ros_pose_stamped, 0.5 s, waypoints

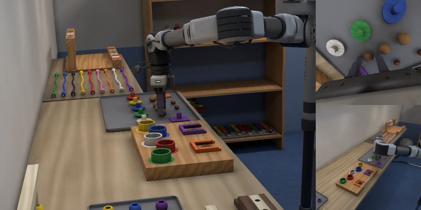R 668 -85 27, 0 1 -100, -30 -95 -1, 40. Base. Camera 920 1574 481, -14 -96 -25, -99 15 -5
pose: {position: {x: 0.6685, y: -0.0853, z: 0.0266}, orientation: {x: -0.989, y: 0.150, z: -0.001, w: 0.004}}
gripper: {position: 0.0396}
base: {forward: 0.0000, left: 0.0000, turn_left: 0.000}

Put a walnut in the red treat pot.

pose: {position: {x: 0.6685, y: -0.0853, z: 0.0258}, orientation: {x: -0.988, y: 0.152, z: -0.001, w: 0.004}}
gripper: {position: 0.0196}
base: {forward: -0.0001, left: 0.0001, turn_left: 0.000}
